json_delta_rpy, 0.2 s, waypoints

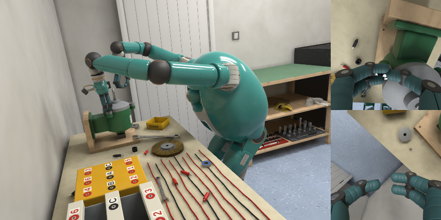R 487 -261 1015, -1 -1 -100, 72 70 -1, 17, tips 0 -18 129, 12 17 130, -12 16 131. L 612 72 985, -6 -10 -99, 13 -99 9, 0, tips 0 9 129, 12 -3 129, -12 -10 131. Base. Camera 631 1170 1282, -25 -92 -29, -95 29 -12

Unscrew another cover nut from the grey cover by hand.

{"right": {"position": {"x": 0.0, "y": -0.2, "z": -0.5}, "grip": 0.14, "thumb": {"thumb_x": 0.0, "thumb_y": -0.4, "thumb_z": 0.6}, "index": {"index_x": 0.0, "index_y": 0.3, "index_z": 0.1}, "middle": {"middle_x": 0.0, "middle_y": 0.3, "middle_z": 0.1}}, "left": {"position": {"x": 0.1, "y": 2.5, "z": -1.0}, "rotation": {"roll": 2.3, "pitch": 2.4, "yaw": 27.4}, "thumb": {"thumb_x": 0.0, "thumb_y": -3.4, "thumb_z": -1.9}, "index": {"index_x": 0.0, "index_y": 0.5, "index_z": 0.0}, "middle": {"middle_x": 0.0, "middle_y": 6.1, "middle_z": -2.3}}}
